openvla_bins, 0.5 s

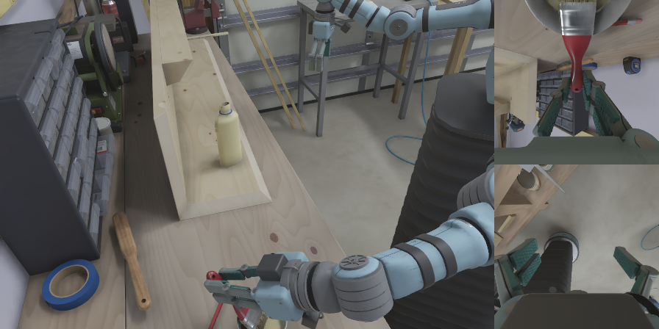R 255 -349 1234, 6 78 62, 44 -58 69, 120. L -36 191 581, -76 18 63, -43 59 -69, 22. Camera 1635, -6 -78 -62

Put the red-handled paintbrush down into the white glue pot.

128 128 128 128 128 128 255 128 128 128 128 128 128 75
